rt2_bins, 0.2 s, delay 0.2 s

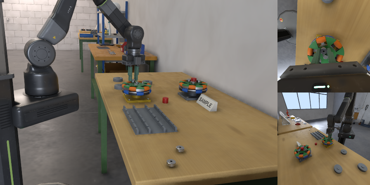R 426 -240 104, 0 0 -100, 94 -35 0, 23. Base. Camera -584 -1010 388, 78 57 -27, 59 -80 3

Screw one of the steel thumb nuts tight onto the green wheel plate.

0 128 128 128 128 128 44 214 128 128 128
